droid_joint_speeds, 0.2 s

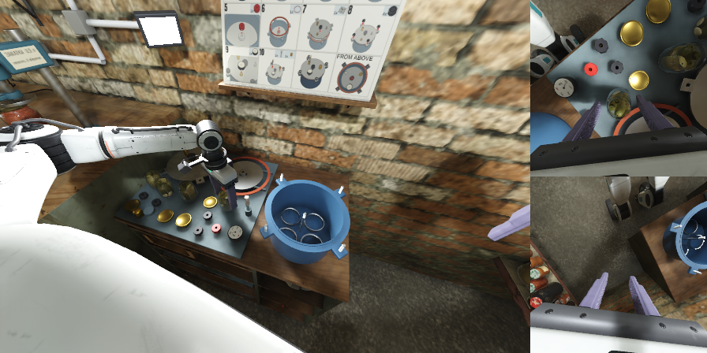R joints 111 60 -93 107 -75 101 -101, 421 -291 287, 0 0 -100, 51 86 0, 50. L joints 71 63 -85 106 78 -81 22, 429 323 61, 0 0 -100, 35 94 0, 82. Torso joints 317. Base. Head 25 46. Camera 143 34 567, 63 29 -72, 42 -91 0

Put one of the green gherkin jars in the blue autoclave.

[0.00, 0.00, 0.00, 0.00, 0.00, 0.00, 0.00, 0.61, -0.01, -0.01, 0.00, -0.02, 0.00, 0.01, -0.01, 0.38, 0.000, 0.000, 0.000, 0.00, 0.00, 0.00]
